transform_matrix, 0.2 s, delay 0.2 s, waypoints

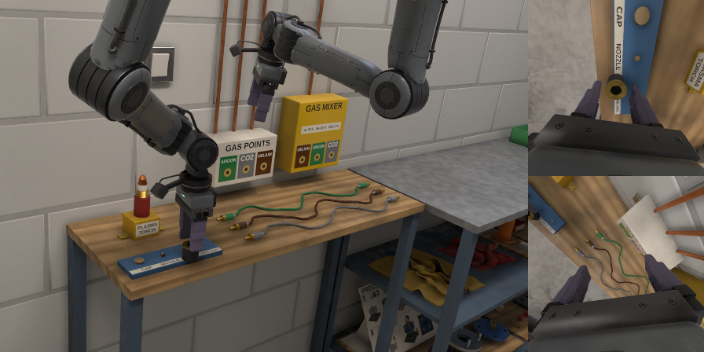R 426 -212 298, 18 6 -98, 87 -47 13, 94. L 282 56 59, 0 0 -100, 98 -17 0, 50. Base. Camera -637 682 636, 70 -62 -35, -63 -77 11
right matrix: 0.457 0.872 0.176 0.426 0.880 -0.472 0.056 -0.212 0.132 0.130 -0.983 0.298; gripper: 0.094
left matrix: 0.175 0.985 0.004 0.282 0.985 -0.175 -0.002 0.056 -0.002 0.004 -1.000 0.059; gripper: 0.050
base: 0.000 0.000 0.000

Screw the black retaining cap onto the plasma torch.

right matrix: 0.457 0.872 0.177 0.426 0.880 -0.472 0.056 -0.212 0.132 0.130 -0.983 0.298
left matrix: 0.176 0.984 0.004 0.282 0.984 -0.176 -0.003 0.056 -0.002 0.005 -1.000 0.038
